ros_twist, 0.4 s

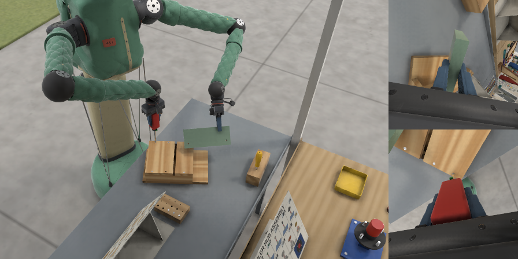R 506 -8 248, 0 -1 -100, 7 -100 1, 42. L 696 273 183, 61 -33 -72, 61 -38 70, 18. Base. Camera 1763 -688 1612, -57 42 -71, 58 81 2

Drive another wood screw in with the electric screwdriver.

right_twist: {linear: {x: 0.000, y: 0.000, z: 0.000}, angular: {x: 0.00, y: 0.00, z: 0.00}}
right_gripper: {position: 0.032}
left_twist: {linear: {x: 0.000, y: 0.000, z: 0.000}, angular: {x: 0.00, y: 0.00, z: 0.00}}
left_gripper: {position: 0.000}
cmd_vel: {linear: {x: 0.000, y: 0.000}, angular: {z: 0.000}}
